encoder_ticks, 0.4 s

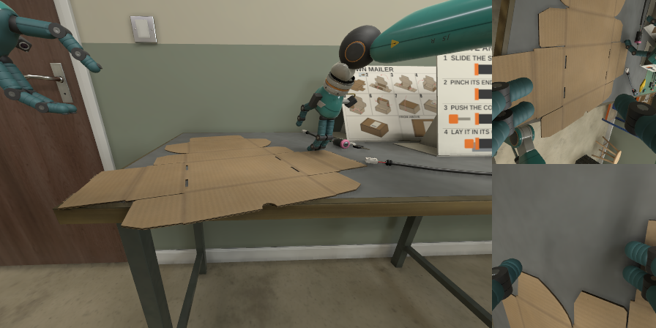R joints 96 66 -67 87 -112 57 37, 704 -227 843, 55 13 -82, -80 -18 -57, 88, tips 0 -54 145, 12 51 146, -12 51 146. L joints 71 94 -38 99 -43 62 -59, 530 259 964, 19 -74 -65, 16 -63 76, 70, tips 0 44 145, 12 -43 147, -12 -43 147. Torso joints 377. Base. Head -4 20. Camera 187 -6 941, 94 -6 -34, -7 -100 0
3141,2797,1283,3041,776,2696,2468,88,0,-54,145,12,51,146,-12,51,146,2857,3116,1618,3172,1555,2754,1375,70,0,44,145,12,-43,147,-12,-43,147,377,0,0,2048,2003,2276

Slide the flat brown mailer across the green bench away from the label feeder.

3113,2858,1288,3191,703,2750,2644,94,0,-54,146,12,57,146,-12,58,147,2859,3115,1617,3171,1554,2755,1377,70,0,45,146,12,-43,147,-12,-43,147,377,0,0,2048,2004,2276
